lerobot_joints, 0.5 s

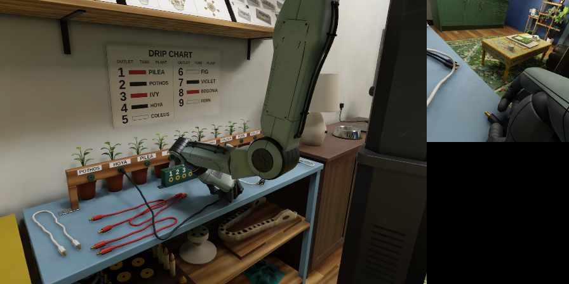R joints 7 2 84 -36 -111 158, 381 -191 789, 12 -39 -91, -95 -31 0, 12, tips 22 34 129, 23 78 130, 8 52 89, -14 48 80. Torso joints 744. Base. Camera -109 573 1263, 56 -78 -28, -81 -59 1
{"j1.pos": 6.8, "j2.pos": 1.6, "j3.pos": 84.1, "j4.pos": -36.2, "j5.pos": -110.8, "j6.pos": 157.9, "grip.pos": 10, "thumb_x.pos": 22.4, "thumb_y.pos": 34.4, "thumb_z.pos": 128.9, "index_x.pos": 23.4, "index_y.pos": 78.4, "index_z.pos": 130.5, "middle_x.pos": 8.2, "middle_y.pos": 52.1, "middle_z.pos": 89.1, "ring_x.pos": -13.6, "ring_y.pos": 48.5, "ring_z.pos": 79.6, "t1.pos": 744.0, "forward.pos": 0.0, "left.pos": 0.0, "turn_left.pos": 0.0}

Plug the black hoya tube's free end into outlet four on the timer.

{"j1.pos": 7.4, "j2.pos": 2.3, "j3.pos": 81.1, "j4.pos": -35.7, "j5.pos": -108.7, "j6.pos": 159.1, "grip.pos": 9, "thumb_x.pos": 21.9, "thumb_y.pos": 35.6, "thumb_z.pos": 128.4, "index_x.pos": 23.5, "index_y.pos": 77.3, "index_z.pos": 130.3, "middle_x.pos": 8.2, "middle_y.pos": 52.1, "middle_z.pos": 89.3, "ring_x.pos": -13.6, "ring_y.pos": 48.5, "ring_z.pos": 79.7, "t1.pos": 743.9, "forward.pos": -0.1, "left.pos": 0.0, "turn_left.pos": 0.0}
